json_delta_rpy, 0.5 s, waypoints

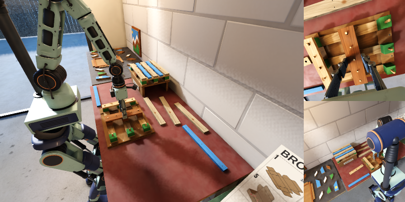R 321 -75 69, 0 -1 -100, -1 -100 1, 52. Base. Camera 222 -754 630, 31 75 -59, 92 -39 -1

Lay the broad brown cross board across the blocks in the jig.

{"arm": {"position": {"x": 0.0, "y": 0.0, "z": -9.4}, "grip": 0.30}}
